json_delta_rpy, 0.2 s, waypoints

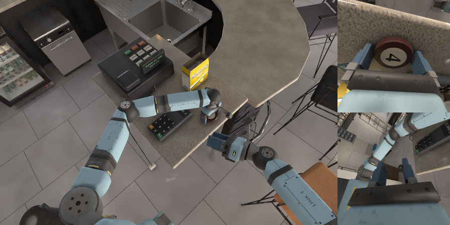R 524 159 298, -33 93 -18, 71 12 -69, 40. L 720 326 14, 0 0 -100, -100 0 0, 94. Camera 278 22 966, 26 43 -86, 75 -66 -10

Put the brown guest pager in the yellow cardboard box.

{"right": {"position": {"x": -0.1, "y": -0.2, "z": 0.3}}, "left": {"position": {"x": -0.1, "y": -0.1, "z": 0.2}, "grip": 0.64}}
